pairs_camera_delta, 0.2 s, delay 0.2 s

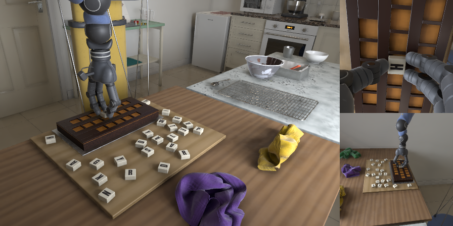R -221 -10 867, -4 89 45, -75 -32 57, 24, tips 0 -23 177, 15 24 178, -15 23 178. Base. Camera 475, 4 -89 -46

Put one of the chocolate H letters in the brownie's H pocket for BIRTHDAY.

position x=+0 y=+7 z=+3 rotation rx=-0.1 ry=+0.0 rz=+0.0 grip=-15 thumb thumb_x=+0 thumb_y=+4 thumb_z=-1 index index_x=+0 index_y=-3 index_z=-1 middle middle_x=+0 middle_y=-3 middle_z=-1 | base forward=+0 left=+0 turn_left=+0.0
